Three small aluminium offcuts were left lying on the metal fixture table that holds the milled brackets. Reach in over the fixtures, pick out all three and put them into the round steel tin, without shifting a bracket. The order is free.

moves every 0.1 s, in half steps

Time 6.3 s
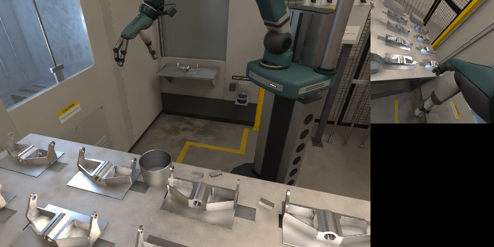C533 R456564447500600501411500455096t515488623i521606624m504606625e559496501

hold
Rm500498500
Ri498500500m500481499
Ri496500500m500456485
Ri495500500m501446462
Rm502461457
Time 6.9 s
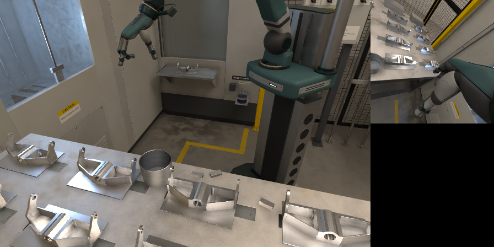C533 R456564447500600501411500455076t515488623i517605624m505552598e559496501

Ri498500500m502484470
Rm501496488
Rm500499494
Rt500501500i500499500m500500496
R512508490502494502500t500512501i500489501m500500497
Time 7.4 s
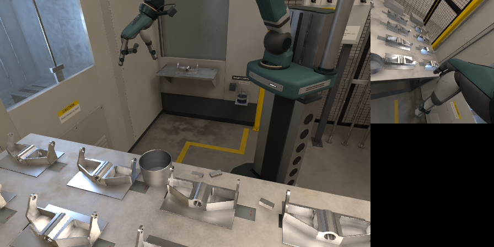C533 R456564447499600501411500455070t515489623i516603624m506544575e559496501

R529522475503486505500t500513501i500487501
R548534460505478509500t500514501i500486501
R558542449506470513500t500513500i500486500
R562544448507466516500t500513500i500487500
R560542447507466516500t500513500i500488500
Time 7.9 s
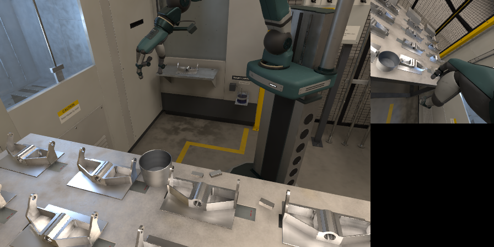C533 R468573436488599505424494435035t515512624i516580625m506544575e564494500

R557540451507468517500t500511500i500489500
R555538453507468517500t500509500i500495500
R553536454509468518500t500502500i500496500
R550536456509468518500t500502500
R550538456509468520500i500497500
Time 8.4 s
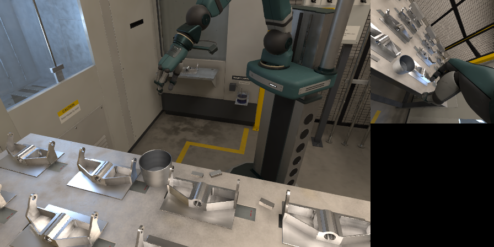C533 R480583425471595507447489416022t515521625i516571625m506544575e568493497

R552536458506468521500t501511498i501489498m500500498
R552536458506468521500t500505499i500495499m500500499
R552536458506470521500t501511498i501490498m500500497
R550536458506470521500t500496501i499506501m500500501
R550536460506470521500t499495501
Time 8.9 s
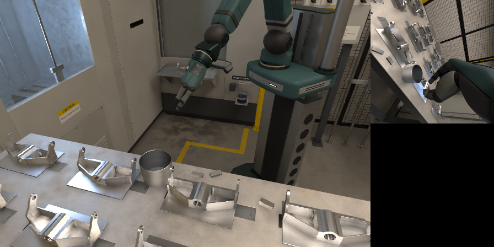C533 R492591415451587502474487404012t516528624i516566625m506544573e570493493

R552536460506470521500
R552538458506470523500
R554540457506470523500
R554540457504470523500
R557542455504470523500
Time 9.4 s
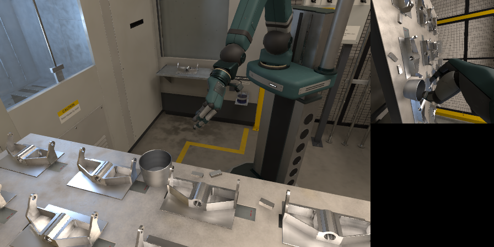C533 R504601404435576491503490401018t515524624i516570625m506544574e570496486

R559544453504470523500
R562546450504470523500
R563546450502472521500
R557542455501476516500
R545534463500482512500
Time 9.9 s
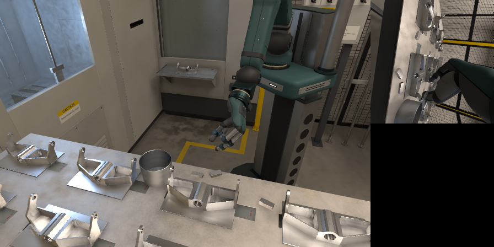C533 R518612392426563477527496404018t515524624i516570625m506544574e570502475

R528520477499488508500
R516508489
hold
hold
hold
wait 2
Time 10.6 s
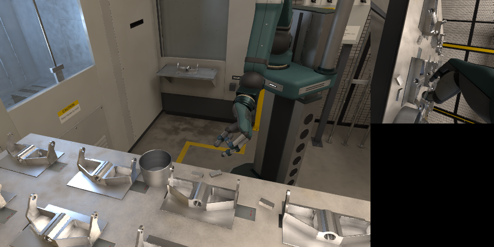C533 R521613389426561473531496405018t515524624i516570625m506544574e570504471

R498522500503502494500
R498544500504504489500
R496562499505508485500
R496566499505508485500
R496564499504506489500
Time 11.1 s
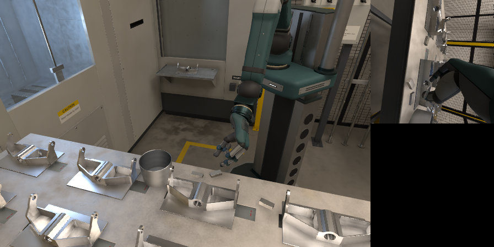C533 R520625389431569479526497404018t515524624i516570625m506544574e567510466

R496558499
R494546499500502498500
R492536499
R492526499
R494518499500502500500
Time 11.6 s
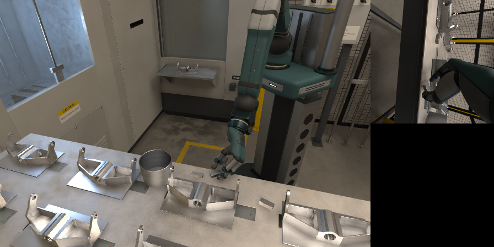C533 R519636389432571481524497403018t515524624i516570625m506544574e563517460

R496510499
hold
R500502500500500500500
Rt501501500
Ri500496500
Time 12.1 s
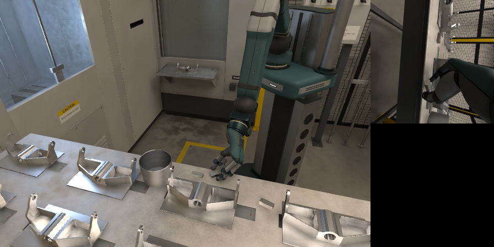C533 R518637389432571481524497403019t515523624i515570625m506544574e563518459

hold
Ri500495500
Ri500495500
Ri500494500
Ri500494500
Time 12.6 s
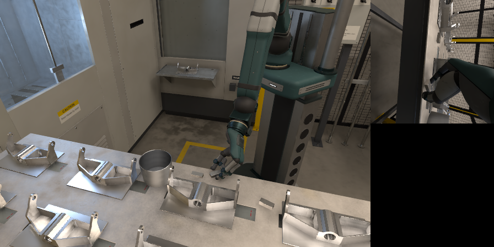C533 R518637389432571481524497403017t515523624i515565626m506544574e563518459

Ri501493500
Ri501493500
R500504500t500501500i501492499
Ri501491499
Ri501491499
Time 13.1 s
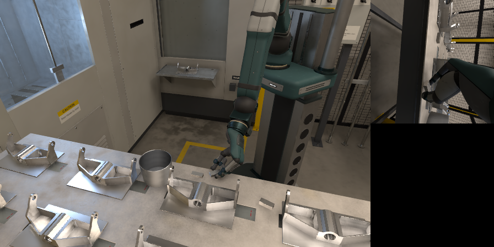C533 R518637389432571481524496403014t515522625i516558627m506544574e563518459

Rt500502500
Rt500506499i501493497m500500499
Rt500509498i501492496m500500497
hold
Rm500500497
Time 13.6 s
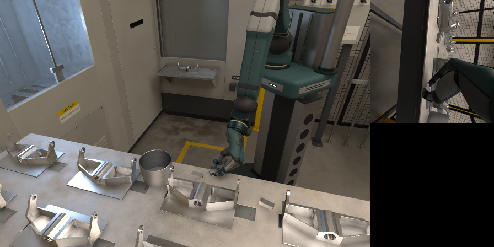C533 R518637389432571481523496403009t515524624i517552624m506544571e562518459

Ri501496499m500500497
Rm500500497
hold
R500504498m500500497
R500494498
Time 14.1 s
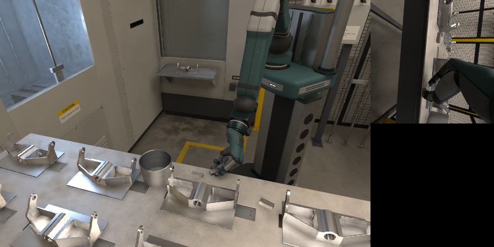C533 R518637389432571481523497403009t515524624i517552625m506544567e563518460

R500482498
R498462498t500505500i500497499m500501498
R494446501500502500500t501502500i500498499m500500499
R480432501501508492500m500500501
R466428498505514485500
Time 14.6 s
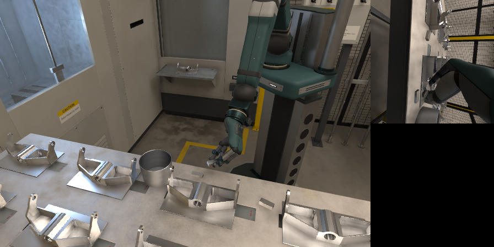C533 R516625389434573484520497402009t515525624i517553625m506544566e565511465

R450432497508520479500t500504499i500496499m500500502
R440444498508524475500
R434458497509526473500
R431470498509528473500
R433478499509528473500
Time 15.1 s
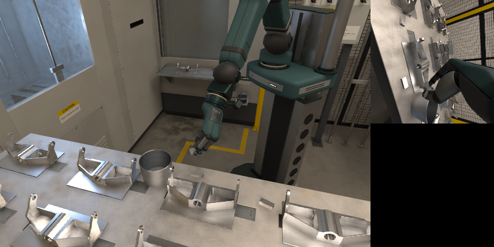C533 R501614389451587503498502400008t515525624i516553625m506544567e563507471

R431482498506528475500
R431486498506528475500t500505500i501496499
R431490500506528475500t500504500
R427490501508530475500
R425492501508530477500t500506499i501493498
